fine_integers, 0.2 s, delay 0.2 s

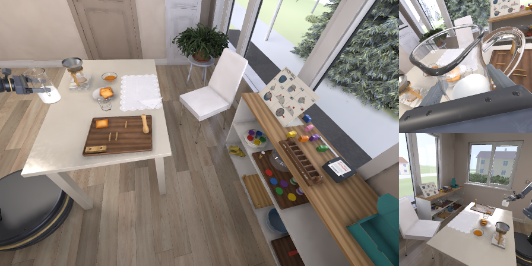R 535 -1 308, 94 0 -34, 0 -100 0, 90. Base. Camera 591 -1136 942, 49 45 -74, 76 -64 11
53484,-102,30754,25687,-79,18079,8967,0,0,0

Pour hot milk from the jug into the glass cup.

53507,72,30875,25655,-55,18103,7170,0,0,0
